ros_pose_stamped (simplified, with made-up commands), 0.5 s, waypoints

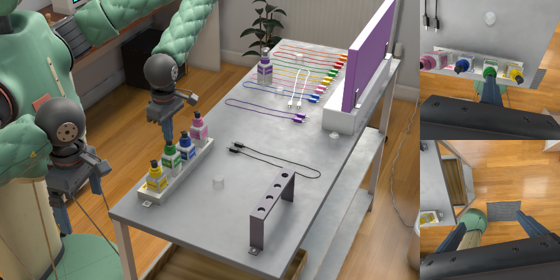R 522 -444 287, 0 0 -100, 0 -100 0, 110. L 511 8 157, 1 0 -100, -23 -97 0, 0. Base. Camera 1050 -1091 998, -29 76 -58, 95 32 -4
right_pose: {position: {x: 0.5218, y: -0.4437, z: 0.2870}, orientation: {x: 1.000, y: 0.000, z: -0.001, w: 0.001}}
right_gripper: {position: 0.1100}
left_pose: {position: {x: 0.5107, y: 0.0084, z: 0.1566}, orientation: {x: -0.994, y: 0.113, z: -0.003, w: 0.001}}
left_gripper: {position: 0.0000}
base: {forward: 0.0000, left: 0.0000, turn_left: 0.000}

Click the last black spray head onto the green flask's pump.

right_pose: {position: {x: 0.5247, y: -0.4441, z: 0.2860}, orientation: {x: 1.000, y: 0.000, z: -0.001, w: 0.000}}
left_pose: {position: {x: 0.5118, y: 0.0083, z: 0.1574}, orientation: {x: -0.994, y: 0.113, z: 0.000, w: 0.000}}
